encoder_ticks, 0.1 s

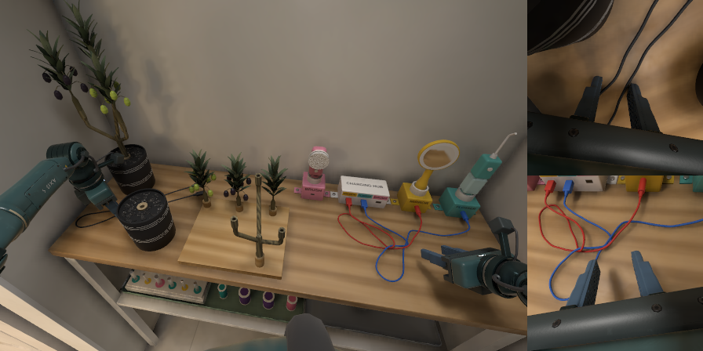R joints -7 35 4 108 -133 53 -14, 480 -330 59, 69 24 -68, 32 -95 -1, 42. L joints 43 44 -29 48 -122 79 -53, 529 496 13, 11 -9 -99, -64 -77 0, 33. Torso joints 494. Base. Head 8 42. Camera 112 12 579, 73 11 -67, 14 -99 0
1965,2449,2088,3278,531,2653,1891,42,2534,2549,1715,2590,658,2948,1447,33,494,0,0,2048,2141,2527

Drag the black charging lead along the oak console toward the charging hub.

1965,2449,2088,3278,531,2653,1891,42,2534,2549,1715,2590,658,2948,1447,29,494,0,0,2048,2141,2527
